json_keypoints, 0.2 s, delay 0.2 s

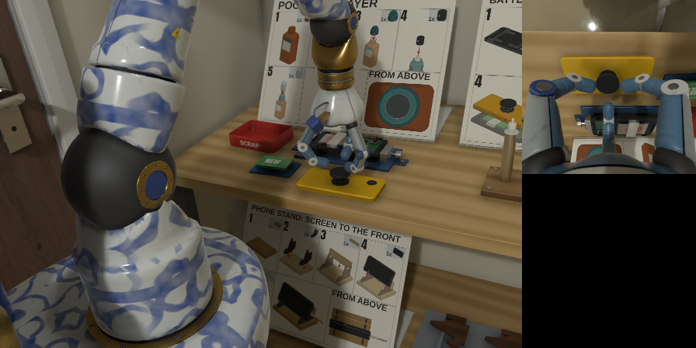R 491 -31 42, -1 0 -100, 45 89 0, 38, tips 0 -28 132, 23 13 132, -23 13 132. Camera -217 -386 459, 71 53 -47, 55 -83 -12
{"arm": {"points": [492.0, -31.4, 162.0, 478.0, -57.0, 42.1, 504.2, -5.5, 42.0], "thumb": [0.0, -28.2, 132.0], "index": [23.1, 12.8, 132.2], "middle": [-22.7, 12.6, 132.4]}}

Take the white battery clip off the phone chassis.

{"arm": {"points": [554.4, -2.6, 182.0, 539.2, -30.0, 62.1, 567.3, 25.2, 61.9], "thumb": [0.0, -28.5, 132.0], "index": [24.5, 13.5, 132.1], "middle": [-25.1, 14.8, 132.4]}}
